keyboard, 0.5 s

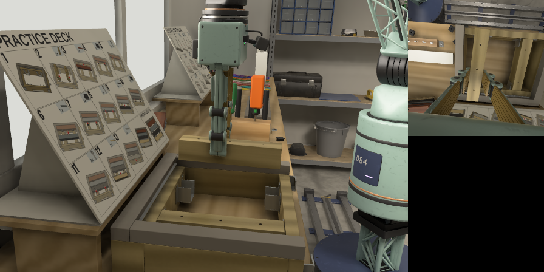R 41 237 783, 1 100 2, -21 2 -98, 37. Base. Camera 388, 1 28 96, 100 -3 0

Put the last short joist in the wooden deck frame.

> d1 f23 s12 q3 x37
